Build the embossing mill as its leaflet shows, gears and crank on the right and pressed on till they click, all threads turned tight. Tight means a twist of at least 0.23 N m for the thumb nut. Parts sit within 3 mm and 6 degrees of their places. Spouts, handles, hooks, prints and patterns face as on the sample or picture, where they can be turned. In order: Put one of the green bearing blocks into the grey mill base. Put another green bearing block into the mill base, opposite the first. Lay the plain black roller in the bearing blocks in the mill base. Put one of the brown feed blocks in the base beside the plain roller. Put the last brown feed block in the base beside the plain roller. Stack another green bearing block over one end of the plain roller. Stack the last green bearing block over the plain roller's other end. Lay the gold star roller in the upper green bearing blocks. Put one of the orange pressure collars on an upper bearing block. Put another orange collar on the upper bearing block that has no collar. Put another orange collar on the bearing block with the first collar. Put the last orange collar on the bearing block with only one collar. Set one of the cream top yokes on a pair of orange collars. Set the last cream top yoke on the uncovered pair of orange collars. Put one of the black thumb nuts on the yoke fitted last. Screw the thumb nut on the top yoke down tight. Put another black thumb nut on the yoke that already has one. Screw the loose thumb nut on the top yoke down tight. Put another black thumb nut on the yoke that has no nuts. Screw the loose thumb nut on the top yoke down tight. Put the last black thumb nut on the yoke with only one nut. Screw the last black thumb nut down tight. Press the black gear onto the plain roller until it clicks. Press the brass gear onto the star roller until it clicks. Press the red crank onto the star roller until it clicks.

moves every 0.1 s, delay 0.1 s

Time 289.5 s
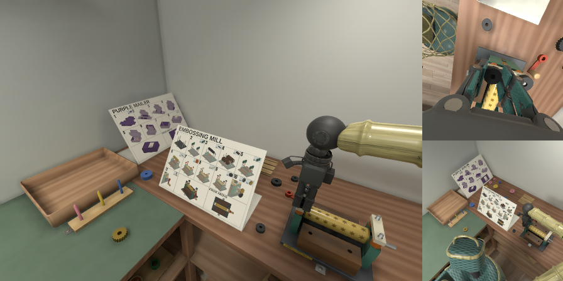C528 R573608354500600500555500584031e653533265

R501503500500501500500
R501502500
R501501500
R501499500
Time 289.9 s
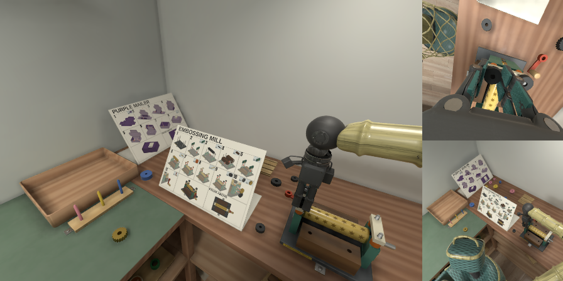C528 R573608354500600500555500583031e653533265

R502499502
R502500502
R502502503
R502503503
R502504502
R501504501
R500503500
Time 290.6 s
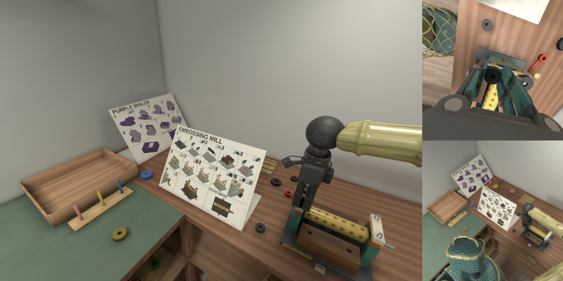C528 R573608354500600500555501583031e653533266

R500503499
R499503499500499500500
hold
R499502499
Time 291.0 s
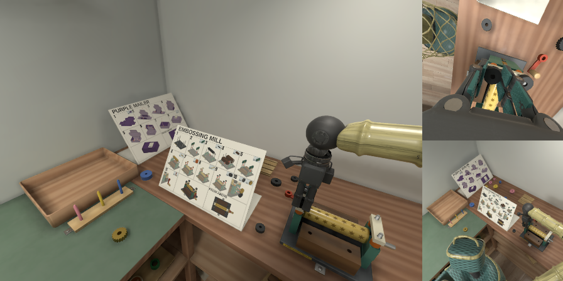C528 R573608354500600500555500584031e653533266

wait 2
R500503500
hold
R501502500
R502502501
R503503501
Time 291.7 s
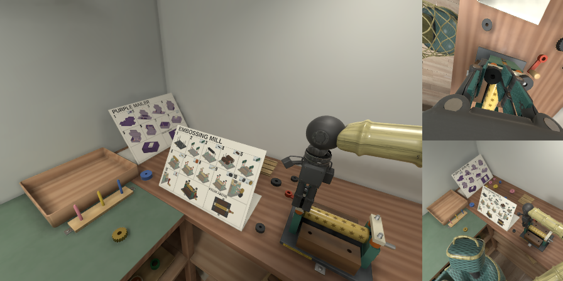C528 R573608354500600500554501584031e653533266

R504503501
R505502501
R506503501
R504503501
R503503500500501499500
R500503500
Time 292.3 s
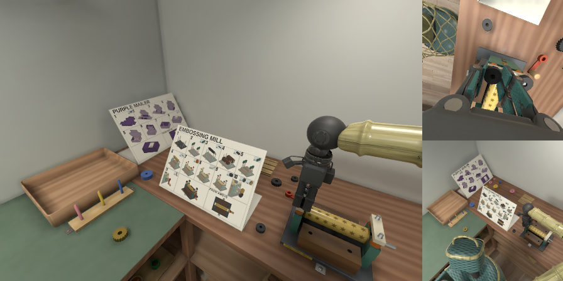C528 R574608354499600499554501584031e653534266

R499503499
R497503499
hold
R497502500
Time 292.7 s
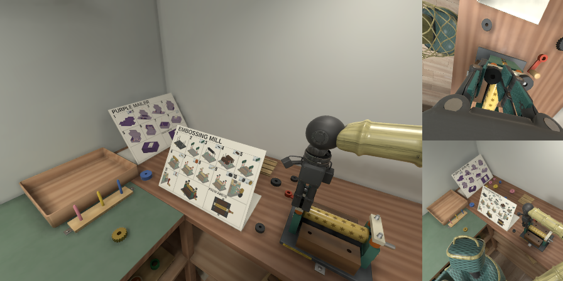C528 R573608354500600500555500583031e652533266

R498502500
R499502500500499500500
R499501500
R500500501
R501499501
hold
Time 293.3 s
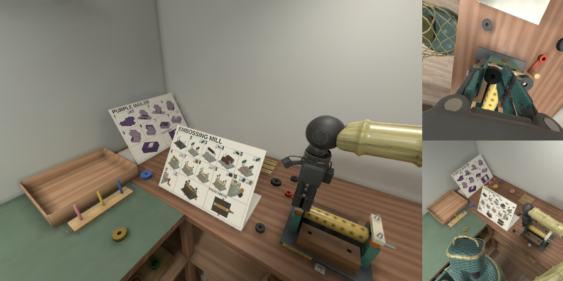C528 R573608354500600499554501584031e652533266

R501501500
R501502500
R501503500500501499500
R501504501
hold
R501503500
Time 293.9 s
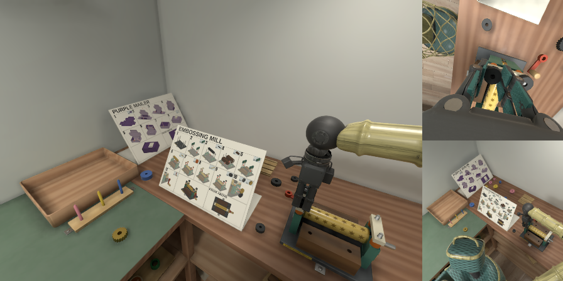C528 R573608354500600499555501584031e653533266

R502503499
hold
hold
R503503497
R503502496
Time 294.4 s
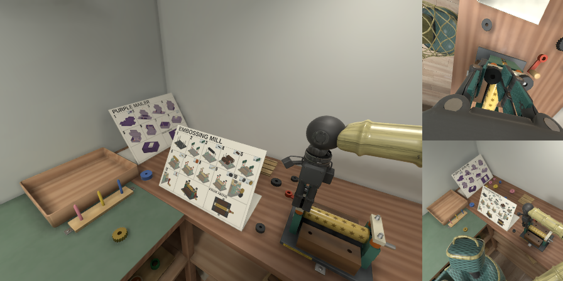C528 R574608354500600500555500584031e653533265

hold
R502501497
R500500498
R499499500
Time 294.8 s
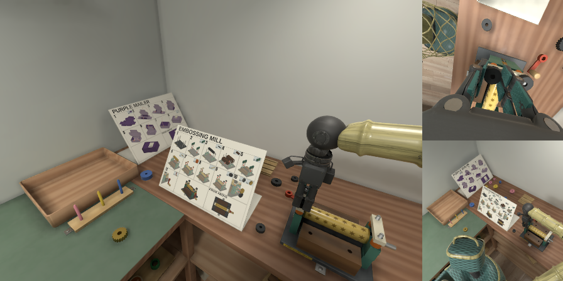C528 R573608354500600500555500584031e653533265

R498500501
R498501502
R499502501500499500500
R499503501
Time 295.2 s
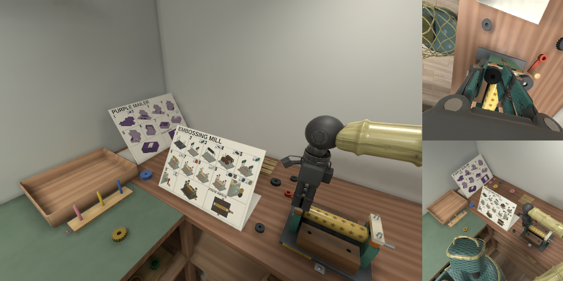C528 R573608354500600499555501584031e652533266

hold
R500503500
hold
R500503500
R500503499
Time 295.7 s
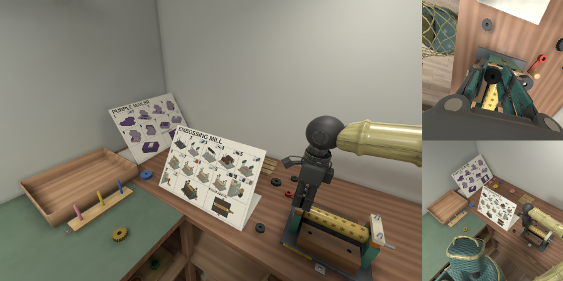C528 R573608354500600500554500584031e652533266

hold
R499502499
hold
R498502497
R497503497
hold
R497502497
R498502499
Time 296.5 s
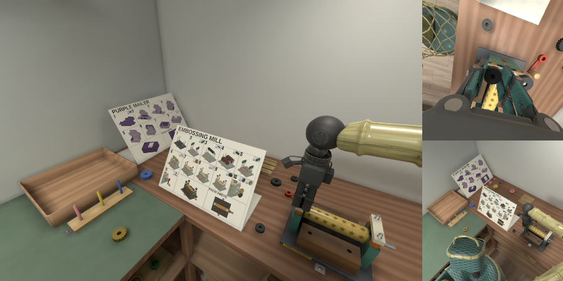C528 R573608354500600500554500584031e652533265

R499502500
R500502502
hold
R501503503
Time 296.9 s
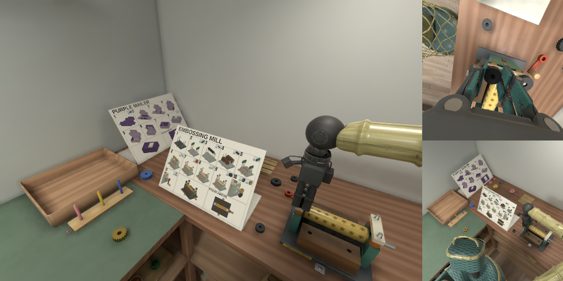C528 R573608354500600499554501584031e652533266

R501503502500501500500
R500500501500500500500
hold
hold
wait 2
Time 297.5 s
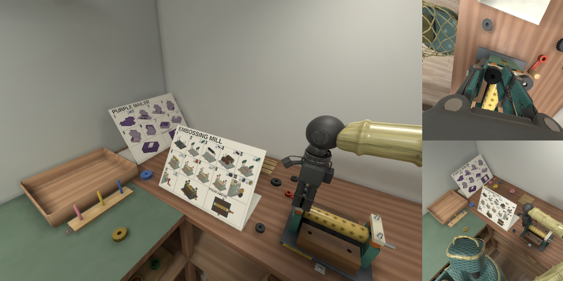C528 R573608354500600499554501584031e652533266

hold
R500501501500501500500
R500502500501501500510
R500502500501501500508
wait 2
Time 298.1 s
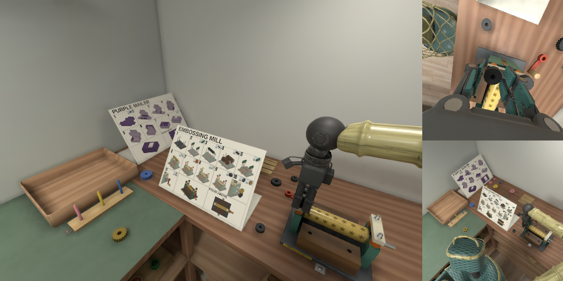C528 R573609354500600500555500584039e653533265

R499500501
R497500505
R493500509
R488500509
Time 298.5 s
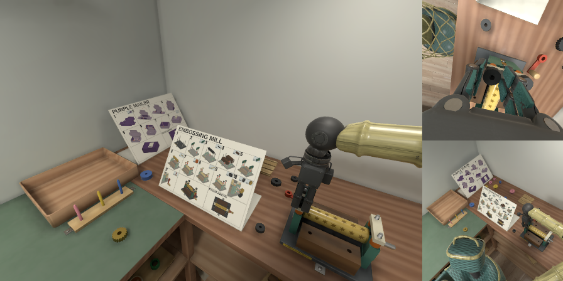C528 R573609355500600500555500583039e652533266

R485500507
R491500499
R503499491
R517499484
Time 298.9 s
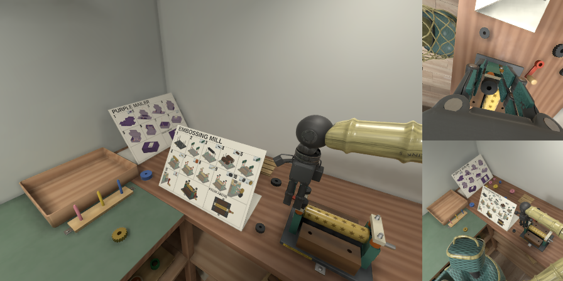C528 R568609357500600500555500583039e649532270

R525500481
R523499485
R515499493
R505500503
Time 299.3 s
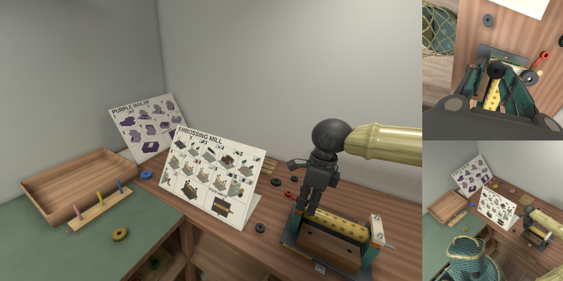C528 R577609351500600501555500583039e655533260

R496500510
R484500516
R475499519
R476499515e485499522
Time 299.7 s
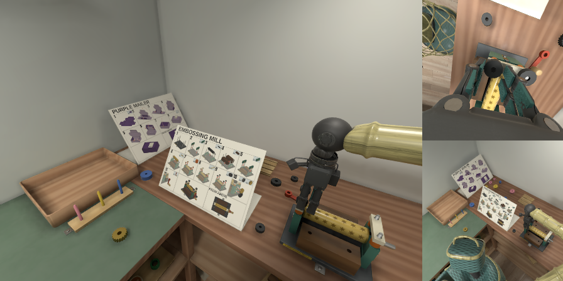C528 R575609354500600500555500584039e653533265

R483499507e491500513
R494500497e499500502
R504500490e505500492
R516500485e513503482
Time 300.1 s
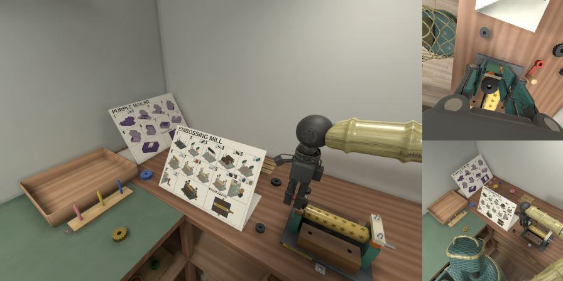C528 R568609357500600500555500583039e649532270

R524500482
R523500485
R516499493
R505500503
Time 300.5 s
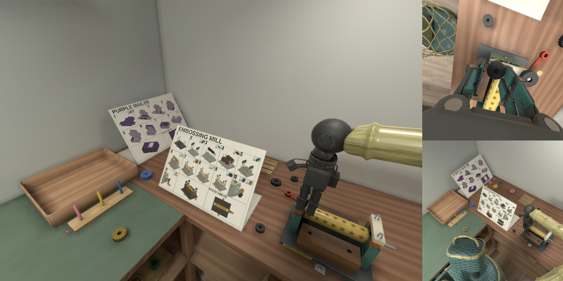C528 R576609351500600501555500583039e655534262

R495500510
R484500515
R476500518
R476500515
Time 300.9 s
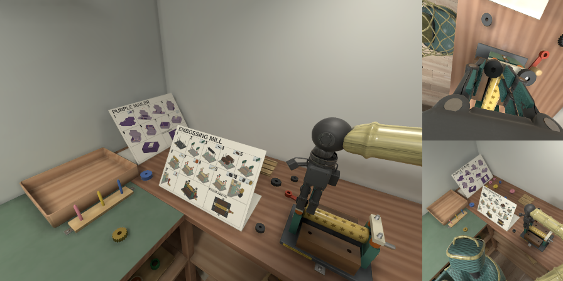C528 R574609355500600500555500584039e651533267

R482499508
R494499498
R504500490
R516500484
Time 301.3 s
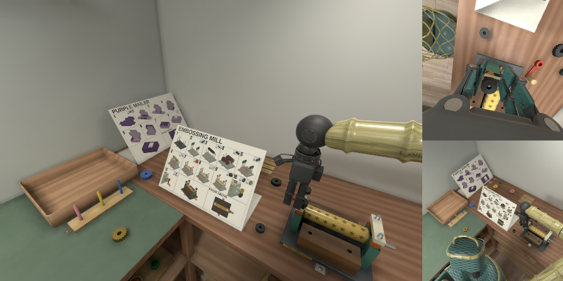C528 R568609357500600500555500583039e649532270

R524500482
R523500485
R516499492
R505499503
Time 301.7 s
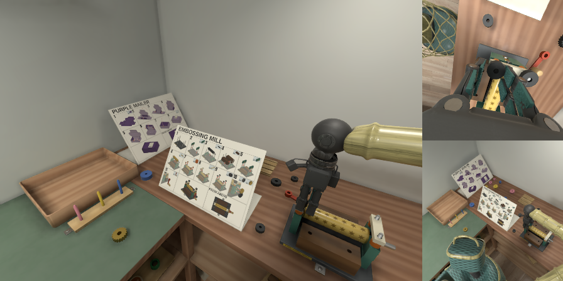C528 R577609351499600501555500583039e655533261

R495500511
R483500516e488501521
R476500519e484500526
R477500515e485498521
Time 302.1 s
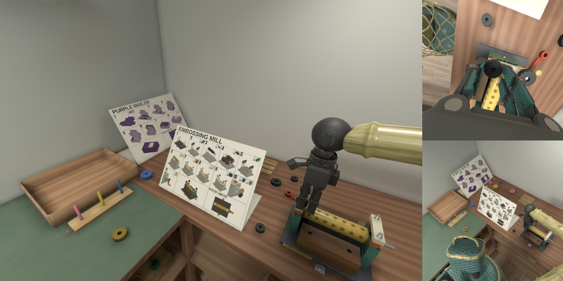C528 R574609355500600500555500584039e651533268

R483500507e490498512
R494500498
R504500490
R516499484
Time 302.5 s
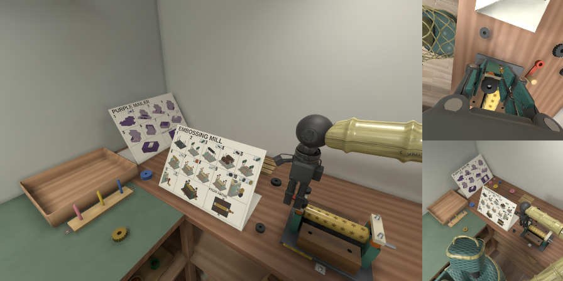C528 R568608357500600500555500583039e649532270

R524499482
R523499485
R516499492
R505500503
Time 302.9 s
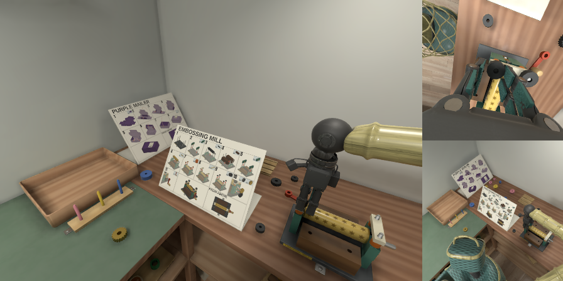C528 R576608351499600501555500583039e655533261

R495500511
R484500516
R476499518
R477499515
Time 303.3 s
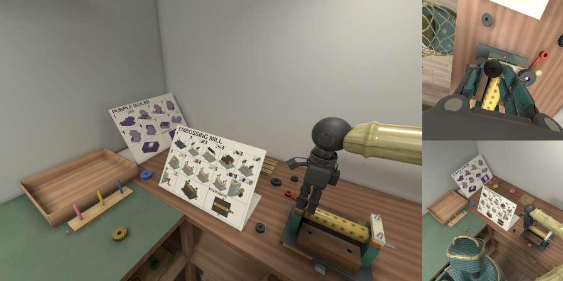C528 R575609354500600500555500584039e653533265

R483500507
R493500498
R504500490
R516499485e514504482
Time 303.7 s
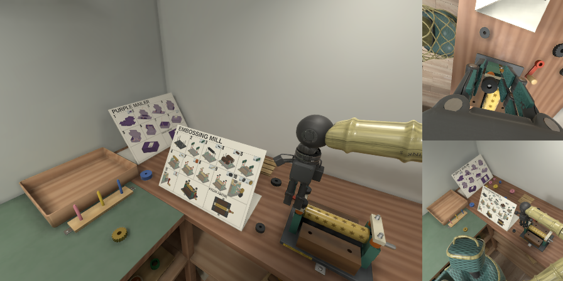C528 R568609357500600500555500583039e649531270

R524499481
R523499485
R516499493
R505500503
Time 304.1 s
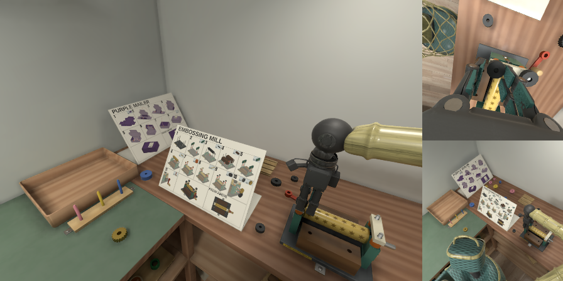C528 R576609351500600501555500583039e655533261

R495501510
R484500515
R476500518
R476500515
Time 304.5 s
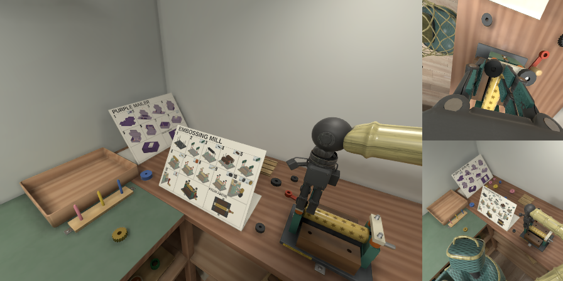C528 R575609354500600500555500584039e653533265

R482500508
R495499497
R505499490
R512500491
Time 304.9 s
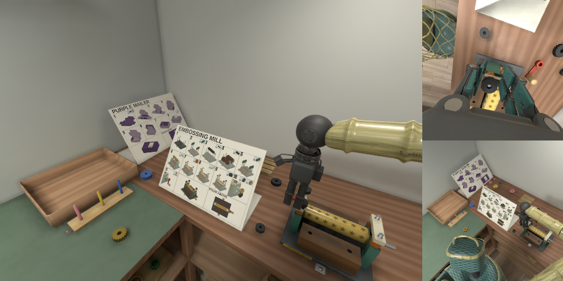C528 R568609357500600500555500583039e649532269

R514500494499500500483
R509500496
hold
hold
